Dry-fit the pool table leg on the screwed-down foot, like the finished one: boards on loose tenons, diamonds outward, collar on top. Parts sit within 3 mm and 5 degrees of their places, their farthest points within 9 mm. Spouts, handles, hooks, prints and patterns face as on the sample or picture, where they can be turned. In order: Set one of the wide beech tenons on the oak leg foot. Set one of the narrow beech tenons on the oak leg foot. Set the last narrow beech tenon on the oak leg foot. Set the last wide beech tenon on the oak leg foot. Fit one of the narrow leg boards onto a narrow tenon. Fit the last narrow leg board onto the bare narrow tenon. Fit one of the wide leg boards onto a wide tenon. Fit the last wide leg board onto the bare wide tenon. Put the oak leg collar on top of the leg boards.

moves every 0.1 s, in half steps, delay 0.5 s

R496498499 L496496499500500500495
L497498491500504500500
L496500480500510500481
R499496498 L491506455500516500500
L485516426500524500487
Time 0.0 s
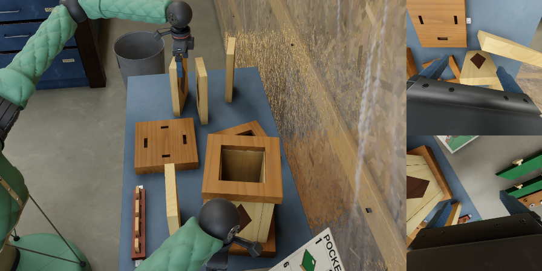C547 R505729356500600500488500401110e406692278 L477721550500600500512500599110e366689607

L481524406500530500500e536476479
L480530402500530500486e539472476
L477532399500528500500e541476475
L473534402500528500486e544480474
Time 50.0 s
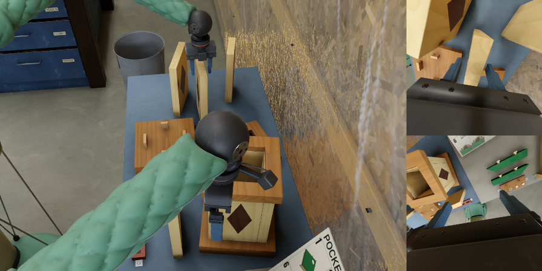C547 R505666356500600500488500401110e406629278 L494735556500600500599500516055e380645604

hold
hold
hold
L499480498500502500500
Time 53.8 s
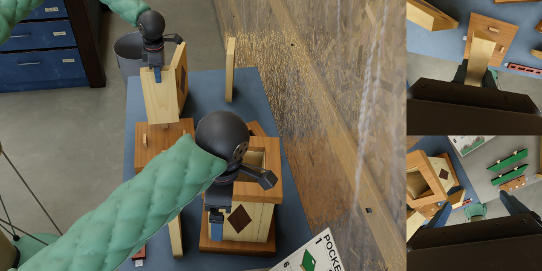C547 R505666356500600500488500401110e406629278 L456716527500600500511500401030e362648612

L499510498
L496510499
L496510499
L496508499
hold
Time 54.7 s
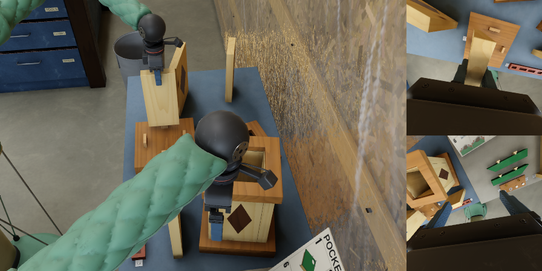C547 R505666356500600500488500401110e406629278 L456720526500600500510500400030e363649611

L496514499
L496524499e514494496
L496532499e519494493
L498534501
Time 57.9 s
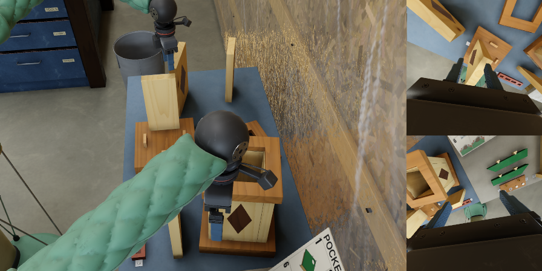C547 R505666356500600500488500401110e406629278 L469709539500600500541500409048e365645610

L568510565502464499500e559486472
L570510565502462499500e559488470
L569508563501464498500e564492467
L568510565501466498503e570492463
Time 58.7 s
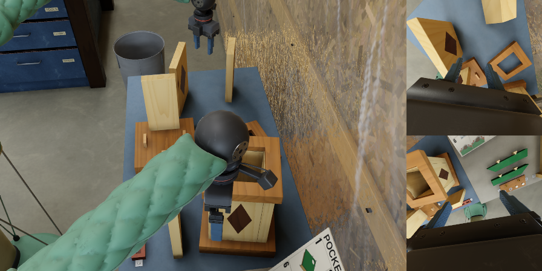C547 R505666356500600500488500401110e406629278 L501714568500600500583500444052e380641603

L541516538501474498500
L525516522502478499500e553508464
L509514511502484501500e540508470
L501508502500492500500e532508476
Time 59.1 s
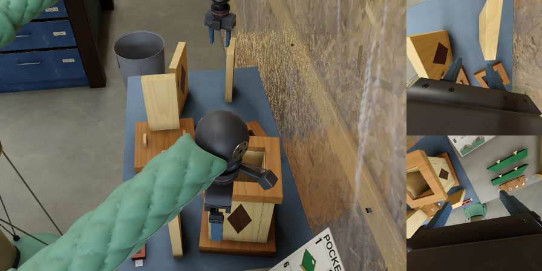C547 R505666356500600500488500401110e406629277 L515717581500600500593500464055e389640598

L498504499501496498500
hold
hold
hold
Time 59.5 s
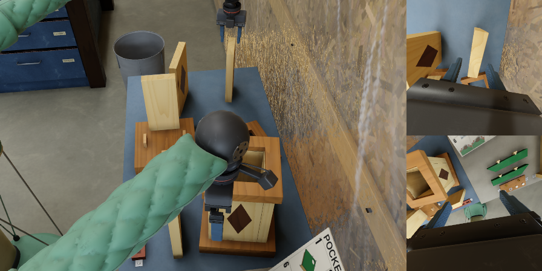C547 R505666356500600500488500401110e405629277 L524721590500600500599500484055e398642593

L497510497
L496526499
L496542499
L496552499
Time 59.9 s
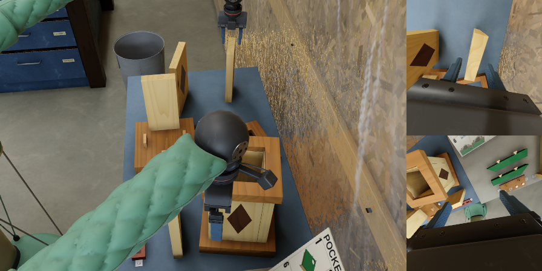C547 R505666356500600500488500401110e405629277 L525723591500600500599500488055e399642592

L496544499
L497526497500500500460e534514477
L497510497500500500460
L497502497500500500460
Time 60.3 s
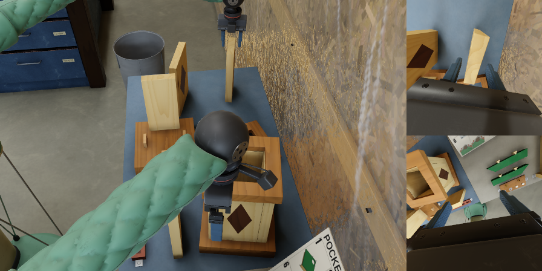C547 R505666356500600500488500401110e405629277 L525727591500600500599500488055e399643592

L496498499500500500460
L498496499500500500470
hold
L496496499
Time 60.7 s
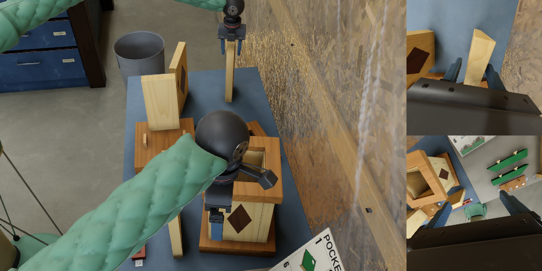C547 R505666356500600500488500401110e405629277 L525737591500600500599500488049e401646591

hold
hold
hold
hold
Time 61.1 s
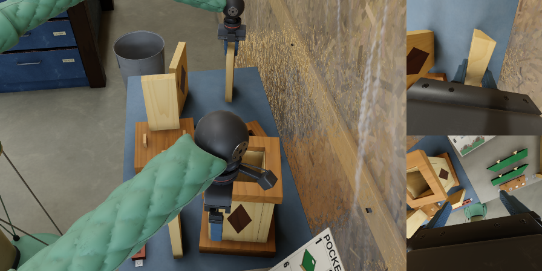C547 R505666356500600500488500401110e405629277 L525737591500600500599500488030e401647591

L497478497500504500500
L493458489500510500500
L481440465500520500500
L467432438500528500500
L457440416500532500500e486478506
L452456404500532500500e491482503
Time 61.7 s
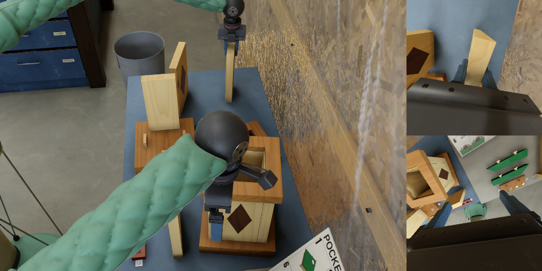C547 R505666356500600500488500401110e405629277 L525737591500600500599500488030e401647591

L451466401500530500500e493488502
L449470399498530499500e498494501
L449472401498530499500e502496499
L447470400500530500500e506492495
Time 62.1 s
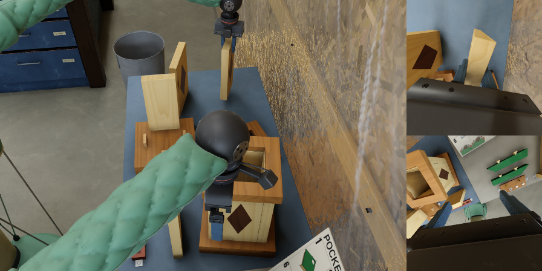C547 R505666356500600500488500401110e405629277 L519725579500600501595501468030e395642595

L445470400500532500500e508494494
L443470399500532500500e513494491
L441474400499532502500e516488488
L441476400498532501500e516488488
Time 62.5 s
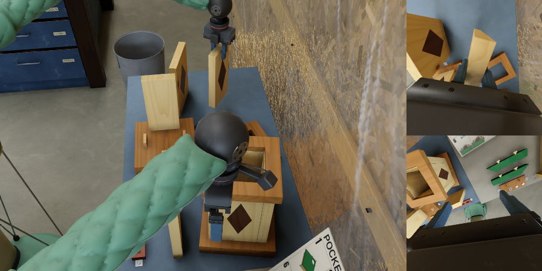C547 R505666356500600500488500401110e406629277 L509719558500600500586500448030e389640598

L438478402498534499500e516494490
L434482407500534500500e518494489
L432484408500532500500e521492486
L430486408500532500500e524492484
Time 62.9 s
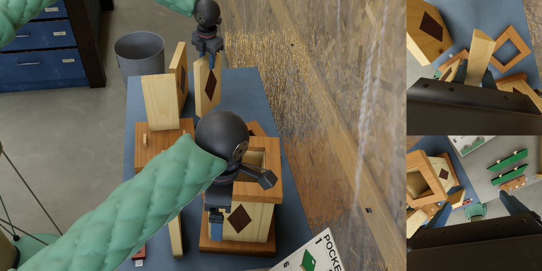C547 R505666356500600500488500401110e405629277 L497715537500600501571501430030e387638599

L427488409500532500500e527488481
L429490411499532502500e529490482
L428496413499532502500e531492480
L430502420500532500500e535490475
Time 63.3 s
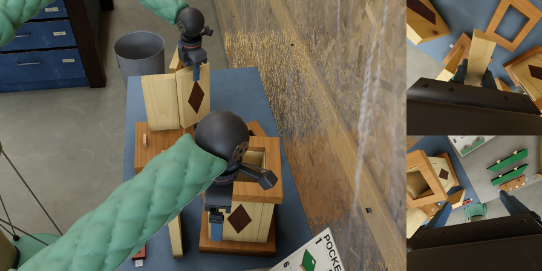C547 R505666356500600500488500401110e406629277 L486712520500600501554500416030e387637599

L443508439500528500500
L459514456500524500500
L476518476499516502500
L487516488499510502500
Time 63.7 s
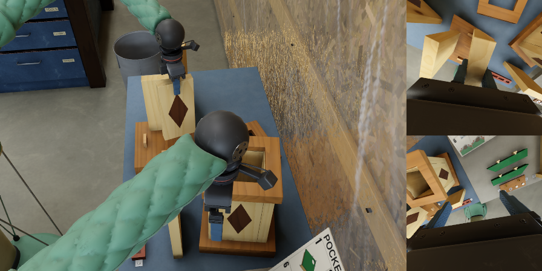C547 R505666356500600500488500401110e406629278 L470711501500600500532500405030e390635597

L495506494
L497498497501502498500
hold
L496494499500500500500
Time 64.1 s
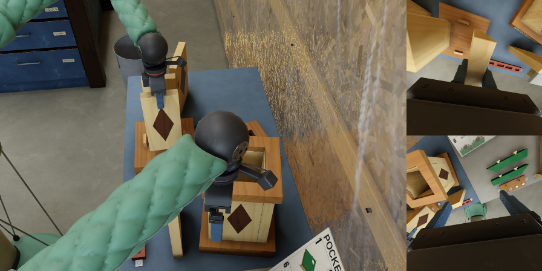C547 R505666356500600500488500401110e406629278 L460714489500600500513500401030e393634595

hold
L499498498
L499504498
L498510499
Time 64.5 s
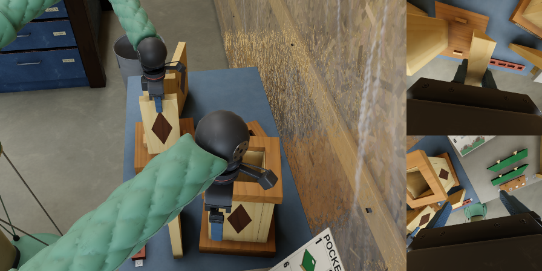C547 R505666356500600500488500401110e406629278 L459717488500600500510500400030e395635594

L498510499
L496510499
L497508497
hold
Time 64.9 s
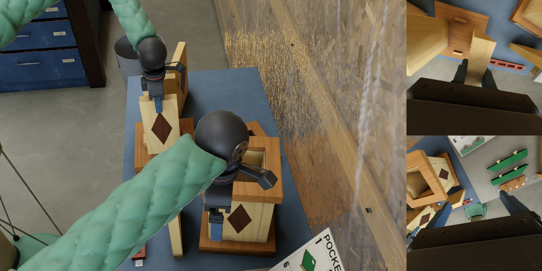C547 R505666356500600500488500401110e406629278 L459717488500600500510500401030e395635594

hold
hold
L496514499e516502488
L496524499e516502490
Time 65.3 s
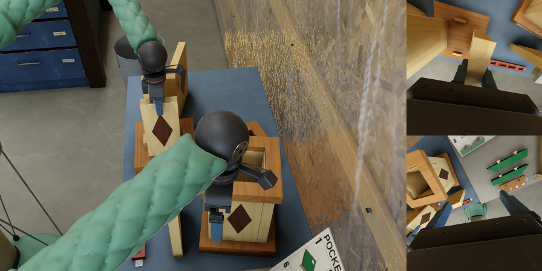C547 R505666356500600500488500401110e406629278 L459720488500600500510500401030e395636594

L498532499
L498534501
L498532501
L498528499
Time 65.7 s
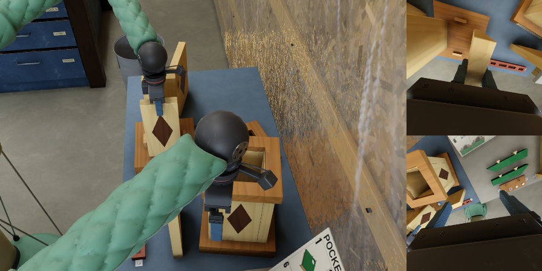C547 R505666356500600500488500401110e406629278 L459720488500600500510500401030e396636594

L498522499
hold
L498500501
L498488501500500500518
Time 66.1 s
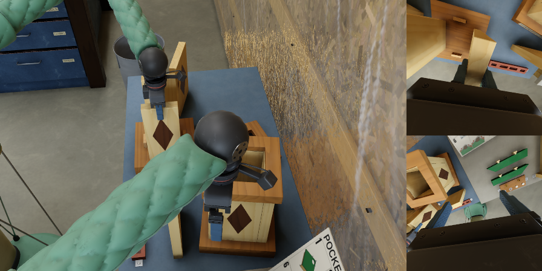C547 R505666356500600500488500401110e406629278 L459726488500600500510500400030e397638593

L496484499
hold
hold
hold
